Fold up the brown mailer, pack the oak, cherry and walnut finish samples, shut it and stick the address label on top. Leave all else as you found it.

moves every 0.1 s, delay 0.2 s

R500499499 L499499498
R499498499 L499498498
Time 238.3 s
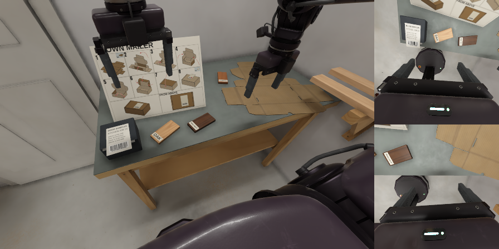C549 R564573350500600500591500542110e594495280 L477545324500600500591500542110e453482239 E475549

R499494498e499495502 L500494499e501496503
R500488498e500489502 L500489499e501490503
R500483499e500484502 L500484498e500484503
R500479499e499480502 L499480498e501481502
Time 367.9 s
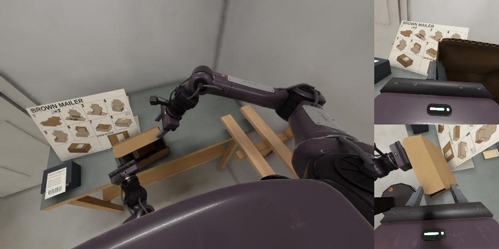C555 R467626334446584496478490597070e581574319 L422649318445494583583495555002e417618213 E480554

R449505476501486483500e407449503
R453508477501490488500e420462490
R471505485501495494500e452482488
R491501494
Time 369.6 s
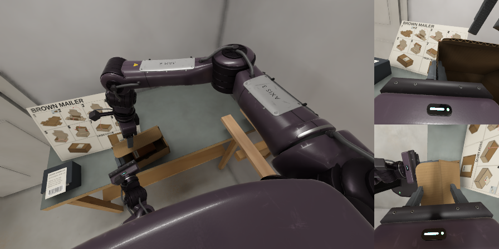C555 R440629323478597487450500586070e528550325 L422649318445493583583495555002e418618213 E480554

R502505498
hold
L500499499
hold
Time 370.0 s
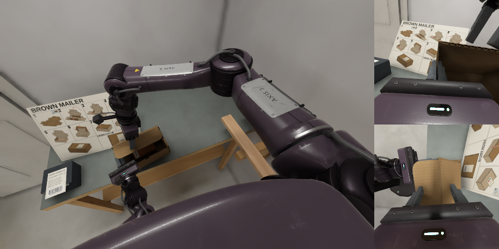C555 R440633323478597487448500586070e528552325 L422649318445493583583495555002e418618213 E480554

L501499499500500500500
hold
hold
L503500496
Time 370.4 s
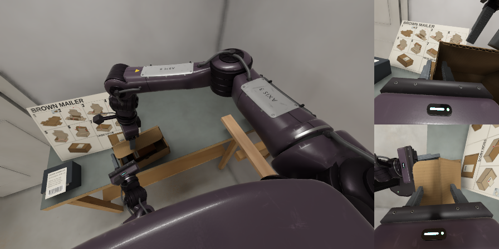C555 R440633323478597487448500586070e528552325 L422649318445493583583494555026e418618213 E480554

L514501479e510503481
L522502464498503500500e511501462
L507499468492512499500e479483452
L486495480486521498500e445459453
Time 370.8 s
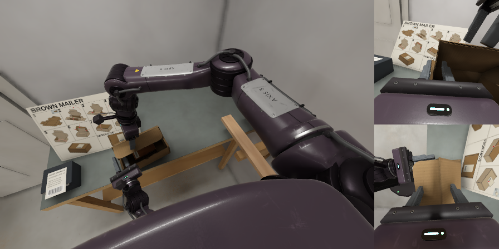C555 R440633323478597487448500586070e528552325 L426650311445494583584494554026e420619209 E480554

L478493486483525498500e434440460
L478493487482526498500e437428470
L479493486482527498500e442418483
L481493484482526497474e450412498
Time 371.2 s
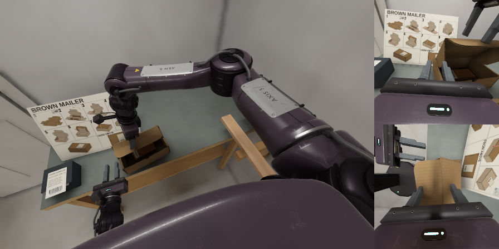C555 R440633324478597487448500586070e528552325 L420648303474515595596501527026e402603189 E480554

L488499494480517492500e466432510
L495507508478504485500
L498511516476495482500
L499512517475492482500
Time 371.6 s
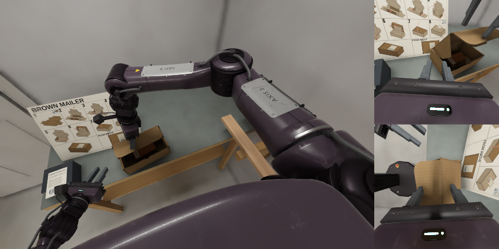C555 R441633324478597487448500586069e529552326 L414647299506544590600493497018e382569187 E480554

L500512516475492482500
L500513514475492481500
L501512514474492481500
L502512515474492481500
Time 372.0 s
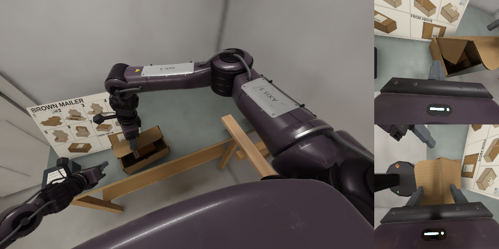C555 R441633323478597487449500586070e528552325 L413653307513571570593467516000e380571192 E480554

L509514516477493483500
L518520517482495487500
L517519512489497492500
L509514504
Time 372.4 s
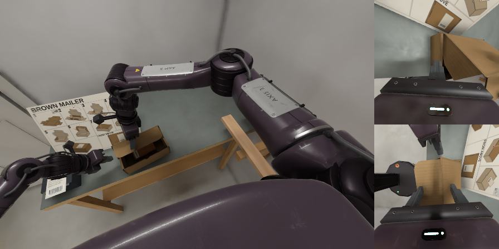C555 R441633323478597487448500586070e528552325 L415659315528585544578453541000e384588208 E480554

L503508498
hold
hold
L501504498
